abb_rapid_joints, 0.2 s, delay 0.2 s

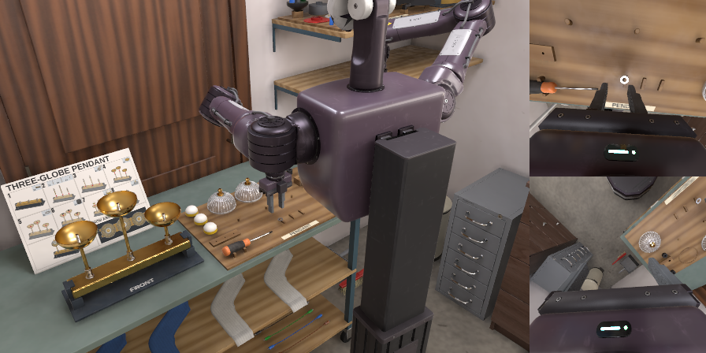R joints -23 129 23 110 -76 32 157, 423 -373 364, -7 -3 -100, 48 88 -6, 110. L joints 91 2 -127 78 -53 8 -2, 475 2 79, 0 1 -100, 17 -99 -1, 36. Torso joints 856. Base. Camera -666 607 933, 78 -39 -49, -47 -88 -4
T_ROB_R: MoveAbsJ [-23.3,128.8,22.9,109.5,-76.0,31.7,156.8], vmax, fine, tool0;
T_ROB_R: g_MoveTo 110.0;
T_ROB_L: MoveAbsJ [90.9,1.8,-127.4,77.7,-53.4,8.1,-1.8], vmax, fine, tool0;
T_ROB_L: g_MoveTo 35.7;
Set_torso [856.0];
Set_base [0.0,0.0,0.0];

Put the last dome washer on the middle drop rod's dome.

T_ROB_R: MoveAbsJ [-23.6,129.1,23.0,109.3,-75.9,31.8,156.8], vmax, fine, tool0;
T_ROB_L: MoveAbsJ [90.8,2.0,-127.4,77.7,-53.1,8.0,-1.9], vmax, fine, tool0;
Set_base [-0.1,-4.4,-1.5];
